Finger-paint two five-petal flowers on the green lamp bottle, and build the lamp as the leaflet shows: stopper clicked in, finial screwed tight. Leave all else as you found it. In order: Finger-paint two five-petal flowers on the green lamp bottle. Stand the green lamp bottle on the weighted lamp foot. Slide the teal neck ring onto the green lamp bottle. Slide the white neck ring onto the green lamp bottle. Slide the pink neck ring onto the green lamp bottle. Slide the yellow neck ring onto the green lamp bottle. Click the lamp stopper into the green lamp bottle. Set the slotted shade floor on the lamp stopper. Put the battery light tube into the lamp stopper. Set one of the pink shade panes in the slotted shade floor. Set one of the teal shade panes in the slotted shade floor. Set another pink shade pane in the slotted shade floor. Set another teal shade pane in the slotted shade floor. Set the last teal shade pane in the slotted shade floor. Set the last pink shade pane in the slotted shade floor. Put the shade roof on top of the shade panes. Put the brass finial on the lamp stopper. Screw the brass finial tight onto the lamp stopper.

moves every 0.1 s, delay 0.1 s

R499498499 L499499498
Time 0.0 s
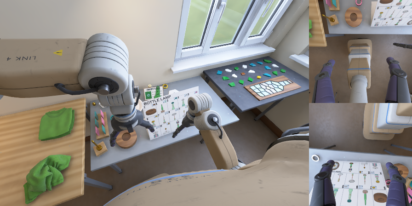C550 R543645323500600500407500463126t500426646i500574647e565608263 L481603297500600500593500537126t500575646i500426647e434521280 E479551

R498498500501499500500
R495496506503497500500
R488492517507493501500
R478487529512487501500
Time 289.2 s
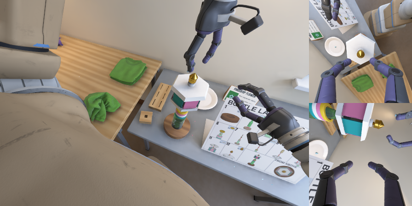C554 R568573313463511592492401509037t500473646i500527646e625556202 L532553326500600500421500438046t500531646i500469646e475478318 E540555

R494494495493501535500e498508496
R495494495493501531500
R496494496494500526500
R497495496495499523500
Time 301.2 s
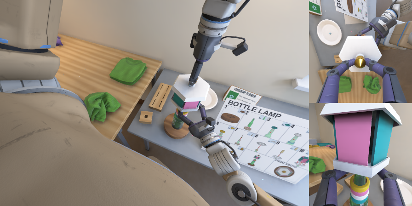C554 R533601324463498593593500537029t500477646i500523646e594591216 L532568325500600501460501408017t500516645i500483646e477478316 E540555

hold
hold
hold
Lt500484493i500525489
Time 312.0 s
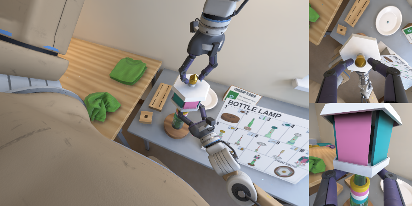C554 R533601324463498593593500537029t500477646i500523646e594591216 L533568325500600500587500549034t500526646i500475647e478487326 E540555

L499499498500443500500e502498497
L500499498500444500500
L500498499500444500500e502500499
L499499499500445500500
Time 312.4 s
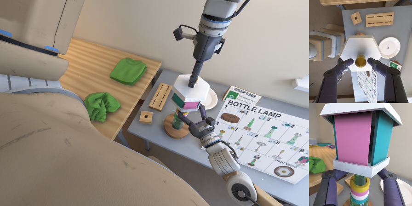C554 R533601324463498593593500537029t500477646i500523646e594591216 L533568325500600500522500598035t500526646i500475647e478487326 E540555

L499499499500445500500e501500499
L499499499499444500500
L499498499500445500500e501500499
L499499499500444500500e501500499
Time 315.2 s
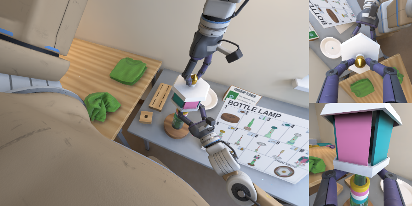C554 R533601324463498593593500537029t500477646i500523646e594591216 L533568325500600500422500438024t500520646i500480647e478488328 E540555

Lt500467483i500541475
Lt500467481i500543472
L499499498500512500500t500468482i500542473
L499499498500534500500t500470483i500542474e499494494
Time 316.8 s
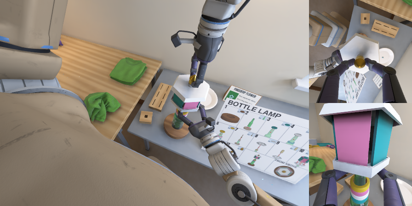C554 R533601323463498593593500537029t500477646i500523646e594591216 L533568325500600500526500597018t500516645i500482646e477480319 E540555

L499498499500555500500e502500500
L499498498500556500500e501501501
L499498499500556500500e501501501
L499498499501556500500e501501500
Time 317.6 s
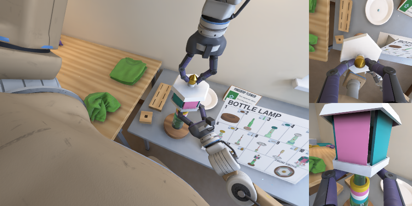C554 R533601324463498593593500537030t500477646i500523647e594591216 L533568325500600500594500467018t500516645i500482646e477480319 E540555

L499498499500557500500e501501500
L499498498500556500500
L499498499500555500500e501501500
L499497499500556500500
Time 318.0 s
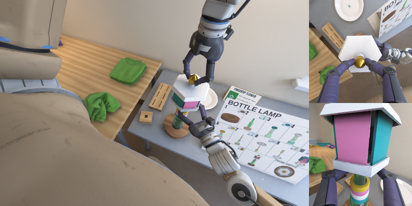C554 R533601324463498593593500537029t500477646i500523647e594591216 L532568325500600500539500408018t500516645i500482646e477479318 E540555

L499498499500556500500
L499498499500556500500
L499497499500544500500
L499497499500520500500
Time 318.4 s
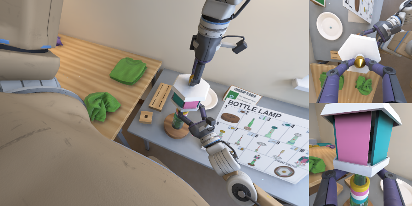C554 R533601324463498593593500537029t500477646i500523647e594591216 L532568325500600500470500405018t500516645i500482646e477478316 E540555

hold
hold
hold
hold
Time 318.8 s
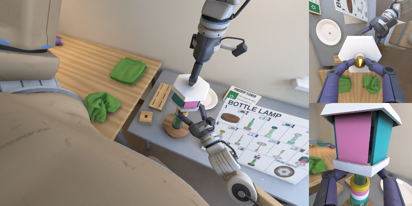C554 R533601323463498593593500537029t500477646i500523647e594591216 L532568325500600500460500408018t500516645i500482646e477477315 E540555

L500497499
L500496499
hold
hold
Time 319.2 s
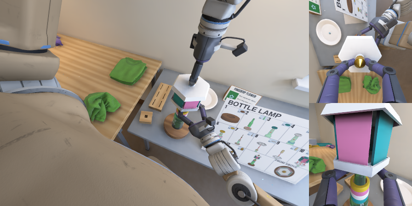C554 R533601323463498593593500537029t500477646i500523647e594591216 L533568325500600500460500408018t500516645i500482646e477477315 E540555

hold
Lt500478490i500532484
Lt500492497i500512496
Lt500501500i500499500
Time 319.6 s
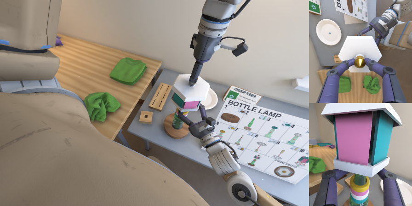C554 R533601323463498593593500537029t500477646i500523647e594591216 L533568325500600500460500408018t500516645i500482646e477477315 E540555

Lt500503500i500497500
Lt500504500i500496500
L499498499t500507500i500494500
Lt500507500
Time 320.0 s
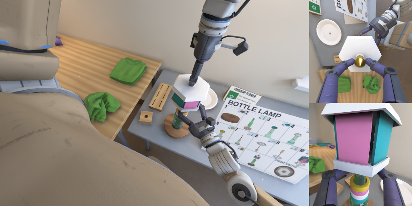C554 R533601324463498593593500537029t500477646i500523647e594591216 L533568325500600500460500408028t500521646i500477647e477477315 E540555

Lt500505500i500498500
L499499499500497500500
L499499499500478500500
L499499499500457499500
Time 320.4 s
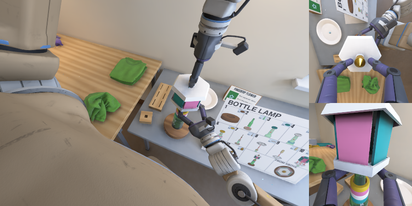C554 R533601324463498593593500537029t500477646i500523647e594591216 L533568325500600500465500406036t500526646i500474647e477477315 E540555

L499499499500446499500
L499499499500444500500
L500499499500444500500
L499499498500444500500
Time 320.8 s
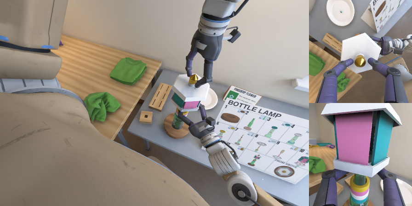C554 R533601324463498593593500537029t500477646i500523647e594591216 L533568325500600500551500414036t500526646i500475647e477481320 E540555

L499498498500444500500
L499498499500445500500
L499499499500445500500
L499499499500445500500
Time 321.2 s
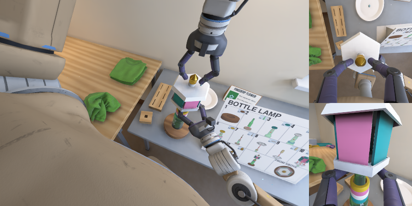C554 R533601324463498593593500537029t500477646i500523647e594591216 L533568325500600500595500469036t500526646i500475647e477483323 E540555

L500499499500444500500
L500499499500445500500e505506504
L499499499500445500500e503501500
L499499498500444500500
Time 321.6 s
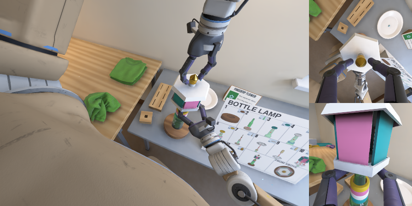C554 R533601324463498593593500537029t500477646i500523647e594591216 L533568325501600500587499550036t500526646i500475647e478487326 E540555

L499499498500445500500e502500499
L499499499499445500500
L499499499499445500500e502500498
L499499499500445500500
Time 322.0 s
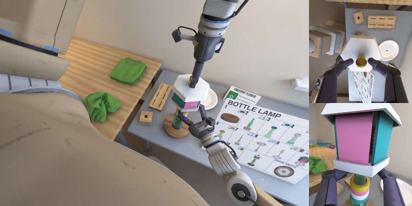C554 R533601324463498593593500537029t500477646i500523647e594591216 L533568325500600500513500599036t500526646i500475647e478487327 E540555

L499499499500444500500e502499498
L499499499500445500500e502499498
L499499499500443500500e502499498
L500498499500445500500e502501500
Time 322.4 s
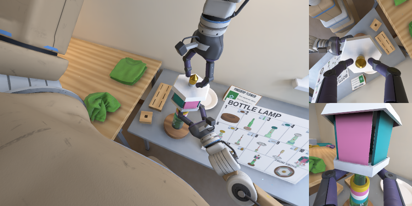C554 R533601324463498593593500537029t500477646i500523647e594591216 L533568325500600500435500576036t500526646i500475647e478487326 E540555

L499498499500444500500e501500500
L499499499500445500500e501502501
L499499499500445499500e500501500
Ri500492498 L500499499500445499500
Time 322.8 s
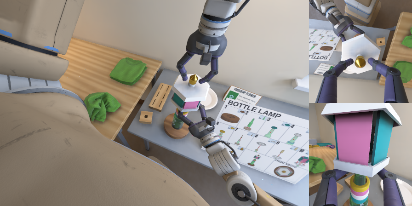C554 R533601324463498593593500537029t500477646i500523647e594591216 L533568325500600500400500504036t500526646i500475647e478487326 E540555

L499499499500444500500e501501501
L499499499499448500500
L499499499500468500500
L499500500500488500500
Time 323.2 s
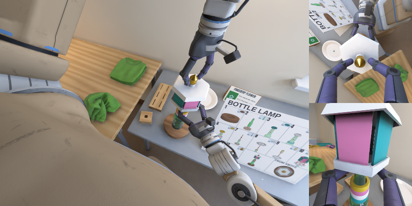C554 R533601324463498593593500537029t500477646i500523647e594591216 L533568325500600500421500439036t500526646i500475647e478488327 E540555

hold
hold
hold
hold
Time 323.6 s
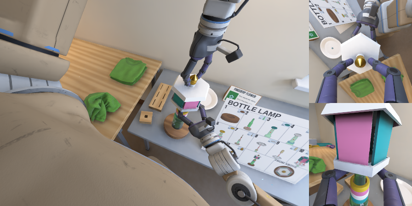C554 R533601324463498593593500537029t500477646i500523647e594591216 L533568325500600500422500438036t500526646i500475647e478488328 E540555

L500500499
hold
L499500499
hold
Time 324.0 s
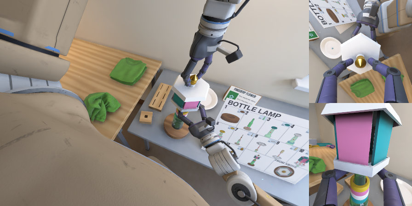C554 R533601324463498593593500537029t500477646i500523647e594591216 L533569325500600500422500438036t500526646i500475647e478488328 E540555

hold
hold
Lt500489500i500510500
Lt500492498i500513496
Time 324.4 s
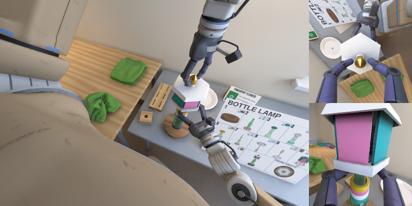C554 R533601324463498593593500537029t500477646i500523647e594591216 L533569325500600500422500438033t500525646i500476647e478488328 E540555

Lt500497500i500504500
Lt500498499i500503499
Lt500484495i500521492
Lt500472487i500538478
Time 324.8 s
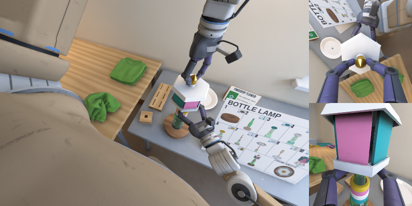C554 R533601323463498593593500537029t500477646i500523647e594591216 L533569325500600500422500438020t500519645i500482646e478488328 E540555

Lt500468482i500545470
hold
L499498499500512500500i500545470e500496496
L499498499500534500500t500469483
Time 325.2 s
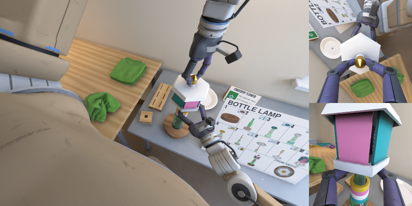C554 R533601323463498593593500537029t500477646i500523647e594591216 L533569325500600500417500444017t500516645i500483646e478488327 E540555

L499498498500550500500
L499498498500555500500e500492491
L500498499500555500500
L499498499500555500500
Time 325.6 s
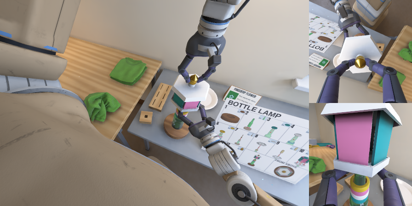C554 R533601323463498593593500537029t500477646i500523647e594591216 L533569325500600500401500517017t500516645i500483646e477484324 E540555

L499498499500556500500
L499498499501556500500e501492489
L500498499501556500500
L499498499500554500500
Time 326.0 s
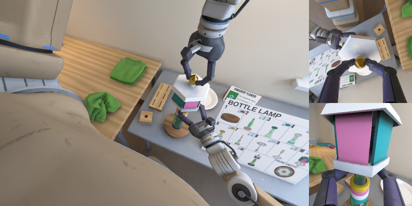C554 R533601323463498593593500537029t500477646i500523647e594591216 L533569325500600500446500584017t500517645i500483646e477481320 E540555

L499498499500555500500
L499498499500555500500e502498497
L499498499501555500500e502500500
L499498499501556500500e502502501
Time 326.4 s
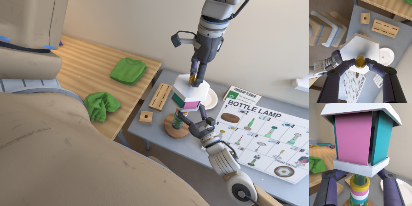C554 R533601323463498593593500537029t500477646i500523647e594591216 L533569326500600500525500597017t500517645i500483646e477480319 E540555

L499498498501556500500
L500498498500555500500e502501500
L500498499500556500500
L499498500500555500500e501500500
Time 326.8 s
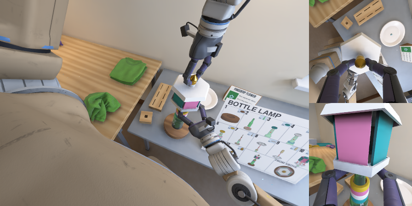C554 R533601323463498593593500537029t500477646i500523647e594591216 L533569325500600500583500555017t500517645i500483646e477480319 E540555

L499497499501556500500e501502502
L499497499501556499500
L499497499500555499500e500500500
L499498498500555500500e501501501
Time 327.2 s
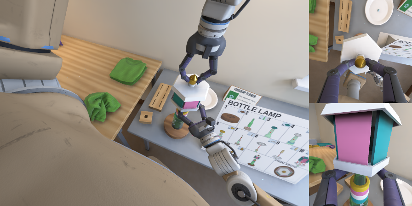C554 R533601324463498593593500537029t500477646i500523647e594591216 L533569325500600500594500467017t500517645i500483646e477480319 E540555

L500497499500556500500e502501500
L500497499500556500500e501501500
L499497499500556500500
L499497498500557500500e500501500
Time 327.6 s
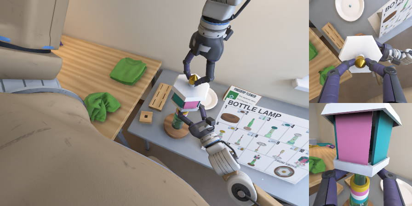C554 R533601323463498593593500537029t500477646i500523647e594591216 L533569325500600500539500408017t500517645i500483646e477480318 E540555

L499497498500556500500
L499497499500556500500
L499497499500543500500
L499497499500521500500
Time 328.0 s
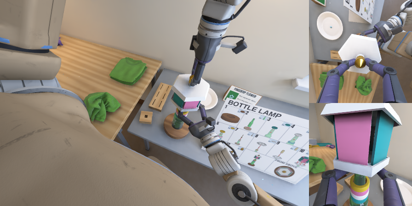C554 R533601323463498593593500537029t500477646i500523647e594591216 L533569325500600501470500405017t500517645i500483646e477479317 E540555

hold
hold
hold
hold
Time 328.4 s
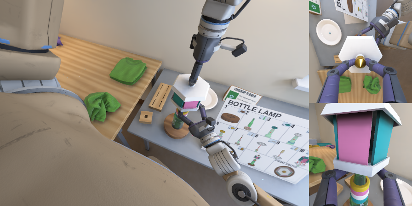C554 R533601323463498593593500537029t500477646i500523647e594591216 L533569325500600500460500408017t500517645i500483646e477478316 E540555

hold
L500496499
hold
L499496498
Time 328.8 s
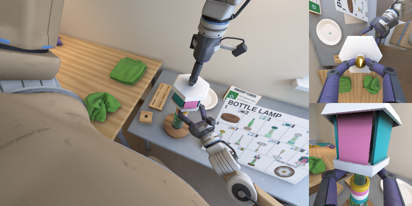C554 R533601323463498593593500537029t500477646i500523647e594591216 L533569325500600500460500408017t500517645i500483646e477478316 E540555

hold
hold
hold
Rt500503499i500496499 Lt500484493i500525488
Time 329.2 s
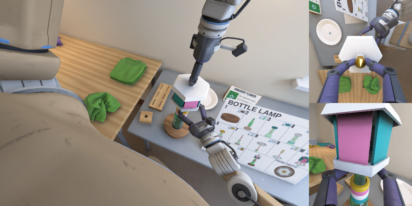C554 R533601323463498593593500537029t500477646i500523647e594591216 L533569325500600500461500408017t500517645i500483646e477478316 E540555

Rt500499500i500499500 Lt500499500i500501500
Rt500501500i500499500 Lt500502500i500498500
Rt500501500i500499500 Lt500504500i500496500
Ri500499500 Lt500506500i500494500
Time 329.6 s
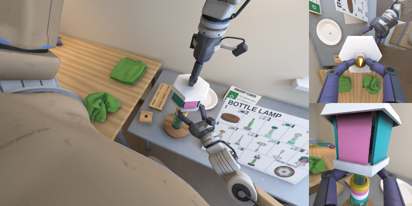C554 R533601323463498593593500537031t500476646i500524647e594591216 L533568325500600500461500408023t500519646i500480646e477478316 E540555

L499498499500501500500t500507500i500494500
Lt500504500
Lt500502500i500498500
L499499499500487500500
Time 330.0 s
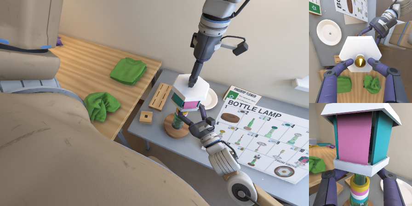C554 R533601324463498593593500537031t500476646i500524647e594591216 L533568325500600500460500408035t500526646i500474646e477478316 E540555

Rt500502499i500498499 L499499499500465500500
L500499499500450500500
Rt500503499 L499500499500445500500
L499499499500444499500
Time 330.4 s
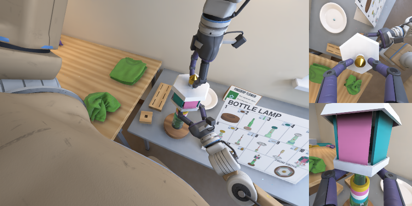C554 R533601324463498593593500537031t500476646i500524647e594591216 L533568325500600500523500403035t500526646i500474646e477480320 E540555

L499499499500444500500
Ri500497499 L499499499500443500500
L500499499500444500500
L499499499500444500500
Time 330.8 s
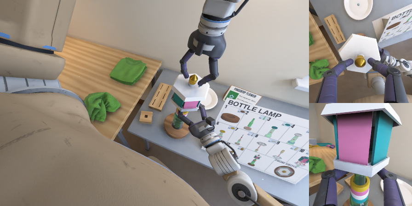C554 R533601324463498593593500537031t500477646i500524647e594591216 L533568325500600500588500452035t500526646i500474646e477484324 E540555

Ri500497500 L499499499500445500500
Rt500503500 L499498499500444500500e504506505
L500499499500444500500e504503501
L499499498500445500500e503501500
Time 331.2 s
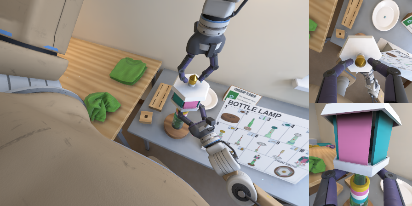C554 R533601324463498593593500537031t500477646i500524647e594591216 L533568326501600500598499522035t500526646i500474646e477487326 E540555

Rt500504499i500496499 L499499498500443500500e503502500
L499499499500444500500e503501499
L500499499500444500500e502499498
L499498499500445500500
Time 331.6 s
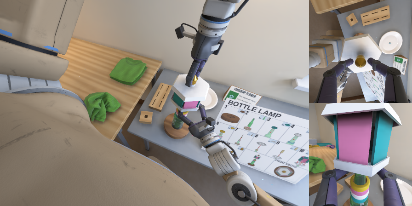C554 R533601324463498593593500537030t500477646i500524647e594591216 L533568326500600500549500587035t500526646i500474646e478487327 E540555

L499498499500443500500e502501499
L499499499499444500500e502501499
Rt500503498 L499499498499444500500e501500499
Ri500495499 L500499499500456500500
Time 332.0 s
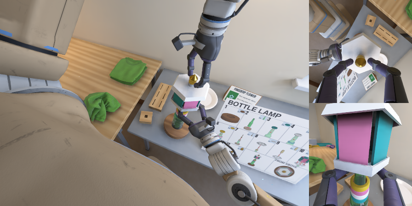C554 R533601324463498593593500537030t500477646i500524647e594591216 L533568325500600500468500595035t500526646i500474646e478487326 E540555

L499500499500479500500
Rt500504499 L499500499500495500500
hold
hold
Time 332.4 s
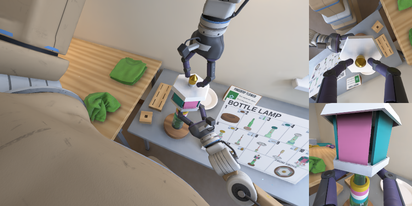C554 R533601324463498593593500537030t500477645i500523647e594591216 L533568326500600500442500581035t500526646i500474646e478487327 E540555

Lt500495500i500506500
Ri500495498 Lt500489500i500512500
hold
Lt500497499i500506498
